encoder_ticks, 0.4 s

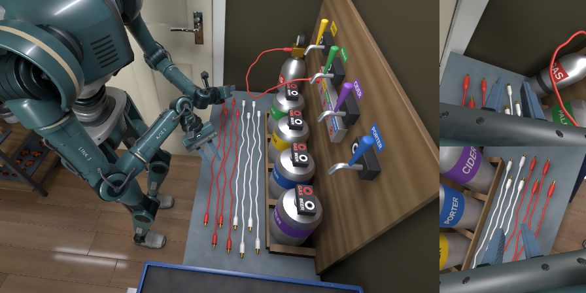R joints 13 10 -55 108 -23 -105 -70, 393 -95 162, 51 -36 -78, -80 -52 -29, 28. L joints 7 22 -44 97 -48 -101 -54, 420 304 159, 47 82 -33, 84 -30 45, 28. Torso joints 480. Base. Camera 454 -582 839, -5 63 -78, 99 10 2
2192,2165,1425,3280,1782,852,1251,28,2128,2300,1546,3148,1497,894,1439,28,480,0,0,2048

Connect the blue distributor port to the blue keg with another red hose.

2165,2188,1458,3165,1796,855,1281,28,2109,2300,1565,3091,1603,902,1338,28,480,0,0,2048
